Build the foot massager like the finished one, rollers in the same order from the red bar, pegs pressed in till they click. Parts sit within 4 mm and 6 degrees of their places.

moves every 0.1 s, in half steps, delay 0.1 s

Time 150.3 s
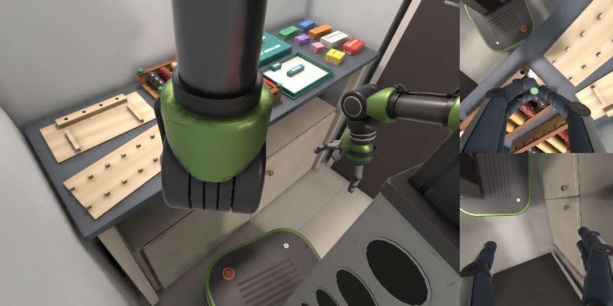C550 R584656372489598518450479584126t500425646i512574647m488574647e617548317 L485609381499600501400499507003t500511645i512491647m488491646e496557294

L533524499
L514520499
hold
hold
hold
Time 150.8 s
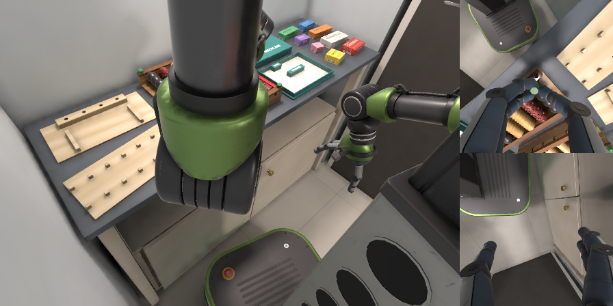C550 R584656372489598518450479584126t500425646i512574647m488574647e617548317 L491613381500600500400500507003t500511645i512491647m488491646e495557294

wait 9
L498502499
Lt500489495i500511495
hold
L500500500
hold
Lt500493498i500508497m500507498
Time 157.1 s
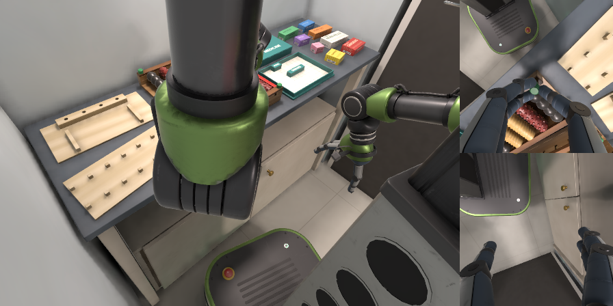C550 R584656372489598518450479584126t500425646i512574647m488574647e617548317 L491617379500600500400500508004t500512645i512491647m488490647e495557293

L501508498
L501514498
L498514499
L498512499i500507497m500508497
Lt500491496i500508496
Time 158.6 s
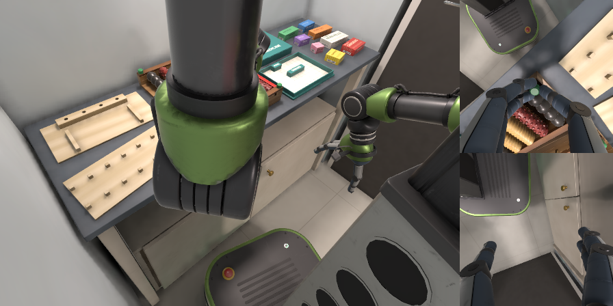C550 R584656372489598518450479584126t500425646i512574647m488574647e617548317 L490620379500600500400500508004t500512645i512492646m488491647e495556293

hold
L500502500i500497500
Lm500498500
hold
L500492500t500508500i500491500m500488500
L500478500t500515500i500484501m500478500
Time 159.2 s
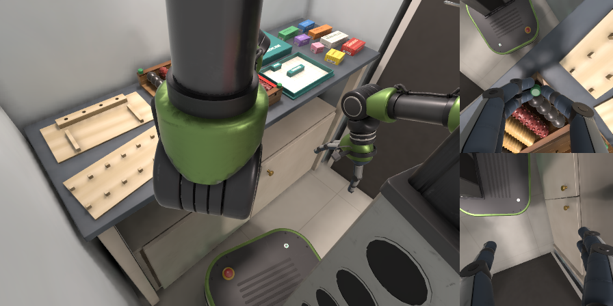C550 R584656372489598518450479584126t500425646i512574647m488574647e617548317 L491621379500600500400500508010t500515645i512488646m488488646e495557293

L503466500t500513500i500485501m500481500
L506462500m500491500
L513468498m500499500
L521480497i500498500
L529490496
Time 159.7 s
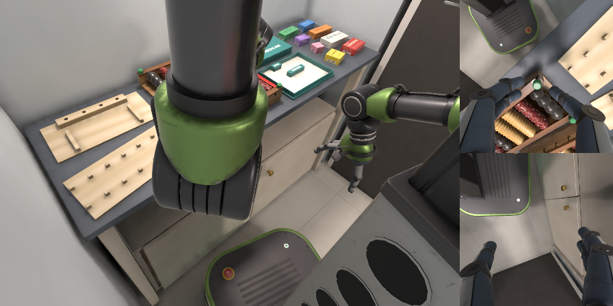C550 R584656372489598518450479584126t500425646i512574647m488574647e617548317 L491615379500600500400500508042t500530645i512472647m488469646e495557293

L534496497
L532502496
L527510496
L517518496
L508522496
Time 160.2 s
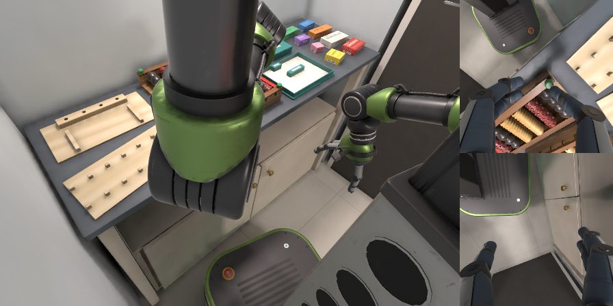C550 R584656372489598518450479584126t500425646i512574647m488574647e617548317 L497614378500600500400500508042t500530645i512471647m488470646e494557294

L503524497
L501524498
L501526498
L501522498
Lt500500501
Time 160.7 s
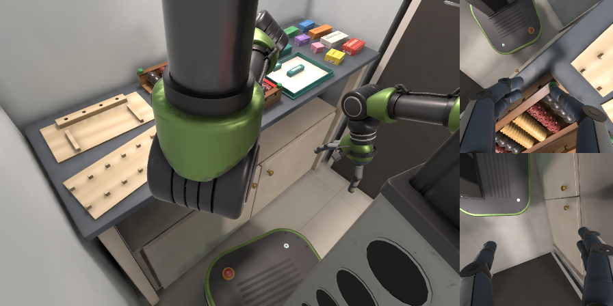C550 R584656372489598518450479584126t500425646i512574647m488574647e617548317 L498618378499600500400499508042t500530645i512471647m488470646e494557294

hold
hold
L500498497t500500502
L501476498t500504502i500496500m500497500
L507444498501500496500t500504502
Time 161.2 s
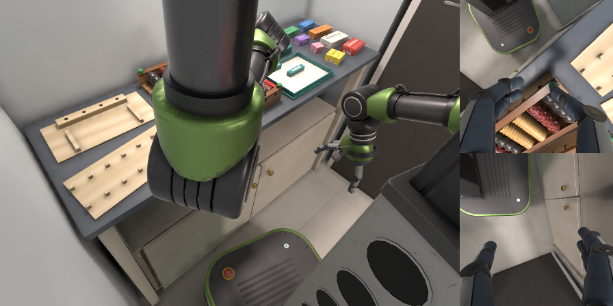C550 R584657372489598518450479584126t500425646i512574647m488574647e617548317 L499618378498600500400498508043t500531645i512471647m488470646e494557294

L515412497507500495500t500503500
L533402492518500494500
L549406486531500492500t500500499i500499500
L560418485537500490500
L561430486539500491500
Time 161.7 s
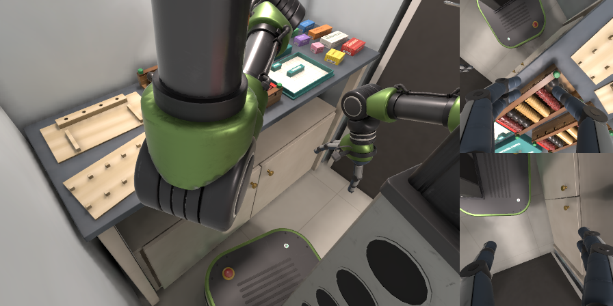C550 R584656372489598518450479584126t500425646i512574647m488574647e617548317 L504601377502599511400501508049t500534646i512468647m488468646e492556291

L552446489533500492500
L539462491524500494500
L522478495514500496500
hold
L504496498
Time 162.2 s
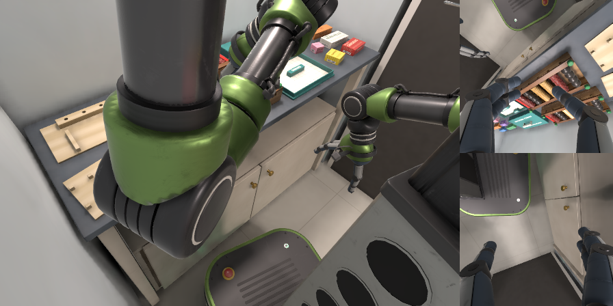C550 R584656372489598518450479584126t500425646i512574647m488574647e617548317 L513592376506595530400504508049t500534646i512467647m488468646e486554285

hold
hold
L500500500
hold
hold
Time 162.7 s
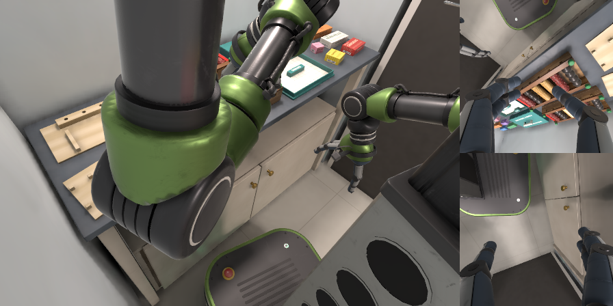C550 R584656372489598518450479584126t500425646i512574647m488574647e617548317 L513592376507595530400504508049t500534646i512467647m488468646e485554284

hold
hold
hold
hold
hold
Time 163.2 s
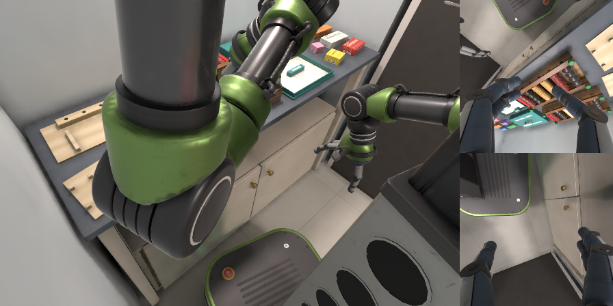C550 R584656372489598518450479584126t500425646i512574647m488574647e617548317 L513592376507595530400504508049t500534646i512467647m488468646e485554284

done
